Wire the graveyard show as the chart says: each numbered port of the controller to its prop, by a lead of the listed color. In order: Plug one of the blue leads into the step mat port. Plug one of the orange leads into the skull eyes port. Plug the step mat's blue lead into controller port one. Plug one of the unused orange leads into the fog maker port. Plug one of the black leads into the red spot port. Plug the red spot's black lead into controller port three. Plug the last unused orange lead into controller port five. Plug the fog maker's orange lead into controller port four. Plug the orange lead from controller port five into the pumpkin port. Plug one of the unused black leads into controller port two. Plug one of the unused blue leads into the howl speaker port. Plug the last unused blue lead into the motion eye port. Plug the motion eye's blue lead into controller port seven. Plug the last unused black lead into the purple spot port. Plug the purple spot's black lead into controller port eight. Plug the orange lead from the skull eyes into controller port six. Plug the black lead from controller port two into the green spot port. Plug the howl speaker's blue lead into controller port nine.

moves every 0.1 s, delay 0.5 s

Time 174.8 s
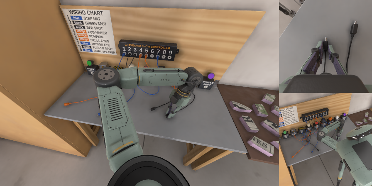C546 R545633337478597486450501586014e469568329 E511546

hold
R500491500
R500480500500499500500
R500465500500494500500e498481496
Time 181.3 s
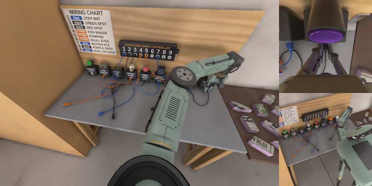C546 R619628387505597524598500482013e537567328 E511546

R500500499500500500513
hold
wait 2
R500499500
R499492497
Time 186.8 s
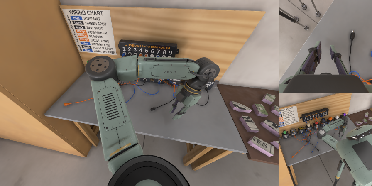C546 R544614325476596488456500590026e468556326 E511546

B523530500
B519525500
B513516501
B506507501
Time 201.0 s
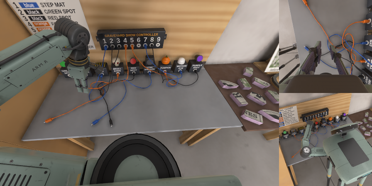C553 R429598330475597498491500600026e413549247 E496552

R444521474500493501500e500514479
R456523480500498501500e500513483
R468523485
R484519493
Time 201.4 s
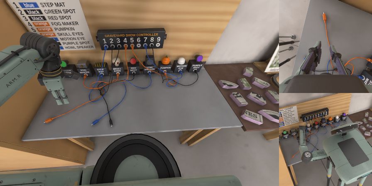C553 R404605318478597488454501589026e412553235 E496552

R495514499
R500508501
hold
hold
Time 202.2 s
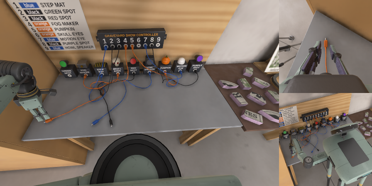C553 R383619308478597486448500585026e412561227 E496552

R500516501
R501521501
R501520500
R500515500e499504500
R500511500
R500507500
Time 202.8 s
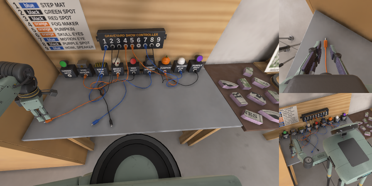C553 R383622308478597486448500585026e412563228 E496552

hold
hold
R500500500500499500474
hold
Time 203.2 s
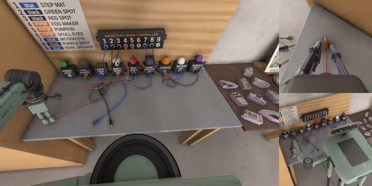C553 R383629308478597486448500585026e411566228 E496552

hold
hold
hold
hold
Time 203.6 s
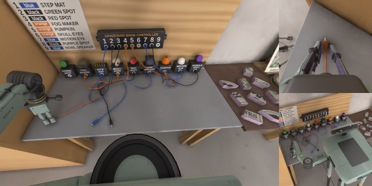C553 R383630309478597486448500585026e411566228 E496552

hold
hold
hold
hold
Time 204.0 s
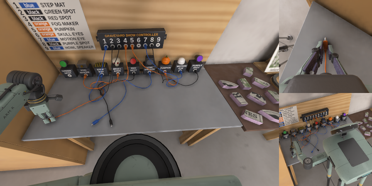C553 R383630309478597486447500585013e411566228 E496552

R500491500
R501480500500501500500
R506464502500505500500
R514453506499510500500e504475501
R528451515499516500500e504472505
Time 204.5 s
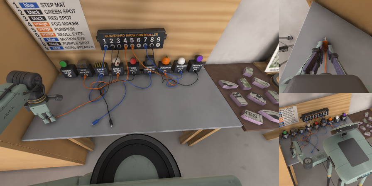C553 R383630309478597486447500585013e411566228 E496552

R542460522500520500500e503478510
R551472526500523500500e501485514
R554480527499525499500e499490519
R556484529499527499500e499491523
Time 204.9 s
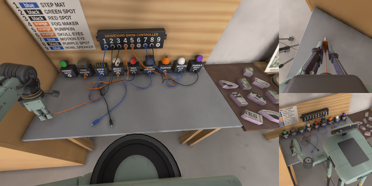C553 R386616310477596488454500589013e412559227 E496552

R556485529500528499500
R555485528500529499500
R554485528500529499500e499495529
R555486528500530499500e501494532
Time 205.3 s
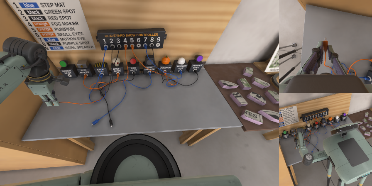C553 R407602320473596496487500599013e413552233 E496552

R554486527500530499500e503495534
R555485528500531499500e504496537
R555484528500531500500e506496540
R554485527500529500500e508496541
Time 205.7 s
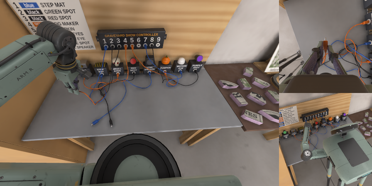C553 R431595332474596507530501596013e413549245 E496552

R555485528501528499500e512496542
R556484528500528499500e516495545
R556484528500526499500e519494545
R557484530501524499500e524494546
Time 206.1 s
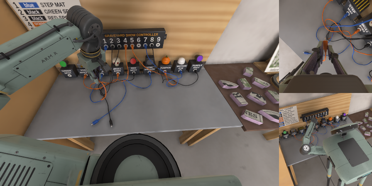C553 R455588344480596517569502572013e415546262 E496552

R555486533501523499500e528495546
R548490541500520500500e531497546
R536495547501516500500e530501541
R518501546501509499500e523505531
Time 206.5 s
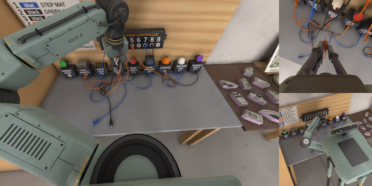C553 R479581356489597523593501538013e422543282 E496552

R504506542e517506522
R497506530
R497504518
R497501508
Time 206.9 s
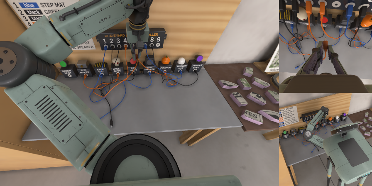C553 R500577373497597525600501509013e435542301 E496552

R498501502
hold
R499500500
hold
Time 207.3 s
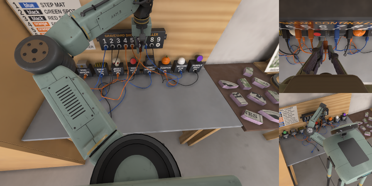C553 R501579387498597526600500506013e441544309 E496552

hold
hold
hold
hold
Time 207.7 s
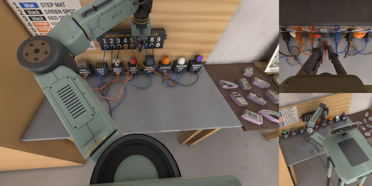C553 R501579387498597526600500506013e441544309 E496552

R498499502499500500500
R497497504
R498498505499501500500
R499499505
R499500506
R500500508
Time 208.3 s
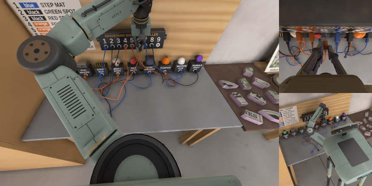C553 R500579388498597526600500507013e441544309 E496552

R500500508
R500500508
R499500508
R499500509
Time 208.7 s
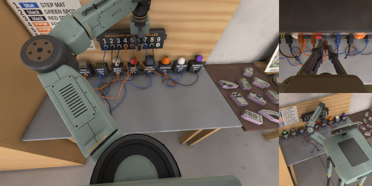C553 R500578390498597525600500506013e443544310 E496552

R500500509
R500500509
hold
hold
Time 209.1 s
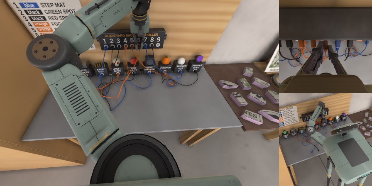C553 R499578393498597523600500506013e445545313 E496552

R500500501
R500500498
R500500497
hold
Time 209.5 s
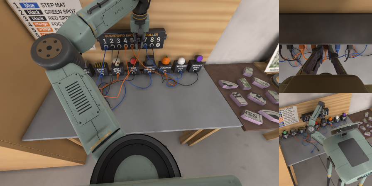C553 R499578394498597523600501506013e446545314 E496552

hold
R500499500500500500500
hold
hold
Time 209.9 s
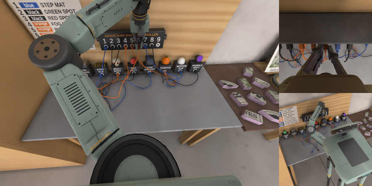C553 R499578393498597525600500506013e444545312 E496552

hold
R500500499500500500513
hold
hold
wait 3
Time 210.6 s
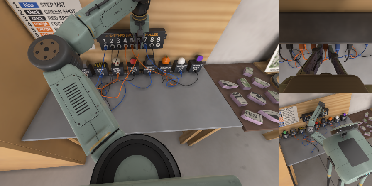C553 R499578394498597525600500506013e444545312 E496552

R500497498
R501491493499500500500
R502487482499501500500
R503487464500504500500
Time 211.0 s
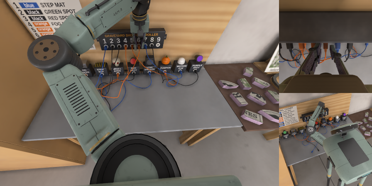C553 R499578393498597525600500506026e444545312 E496552

R503489451500511500500e476496475
R502495445499522500500e472503472
R500501446499531500500
R496507449499537500500
R492511454499539500500e473530478
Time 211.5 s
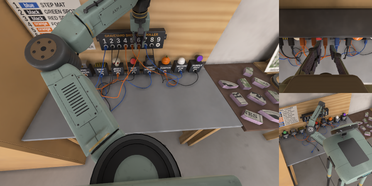C553 R500574388499597525600500504026e441543308 E496552

R488515458498540499500e474523471
R484518462498541499500e476523470
R481519466498542500500e480521471
R479521469499542500500e483518471
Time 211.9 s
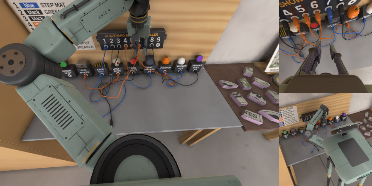C553 R501573365507597525595501469026e428549297 E496552

R478522471499542500500e485514470
R477522471499542500500e488508470
R478522472498541500500e490503471
R478521472499541500500e492499472
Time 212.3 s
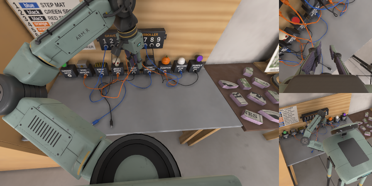C553 R495579347520597516561501421026e418559284 E496552

R476522471499542500500e494496472
R476522470499540500500e495490470
R475524469499540500500e497487468
R475525470499538500500e498485468
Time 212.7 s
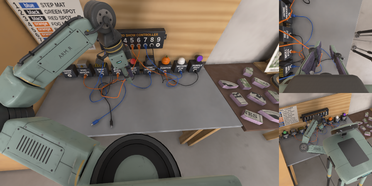C553 R486588334525597501504500400026e413563271 E496552

R474527469499536500500e500489469
R476528471500532500500e500496471
R481528477500525500500e500497476
R487526485500517500500e502493484
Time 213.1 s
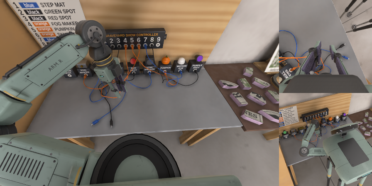C553 R475598321521597486445500416026e410560258 E496552

R493519493500508500500e501497492
R497512497500503500500e500501498
R500505500
hold
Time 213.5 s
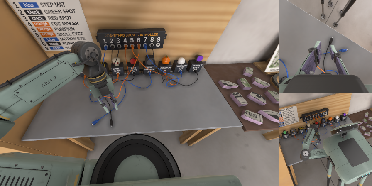C553 R465611309512597477411500454026e410558245 E496552

R500500500
hold
hold
hold
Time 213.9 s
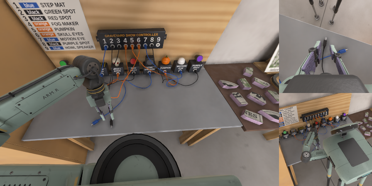C553 R462618306509596475407500464026e411557243 E496552

hold
hold
hold
hold
